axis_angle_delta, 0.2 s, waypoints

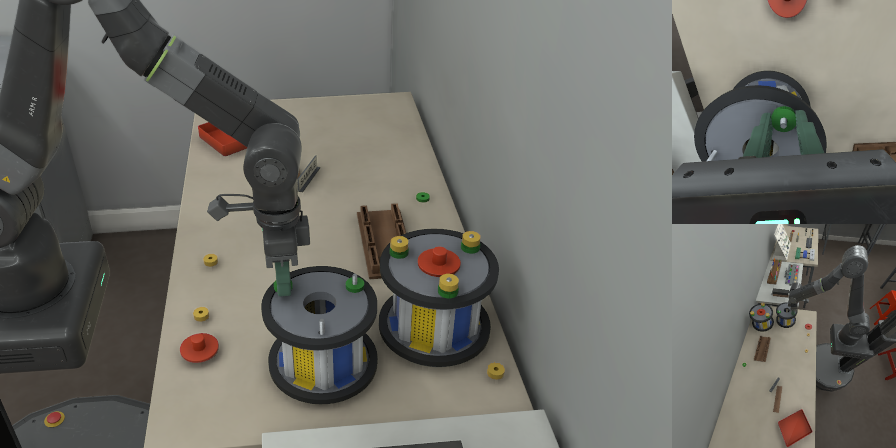R 512 -119 158, 0 0 -100, -5 100 0, 27. Base. Camera 545 -994 903, 5 81 -59, 100 -7 -2

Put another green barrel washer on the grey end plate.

position: 0.0 0.0 -0.6; rotation: 0.98 0.17 0.07 0.3; gripper: 4.2
base: 0.0 0.0 0.0
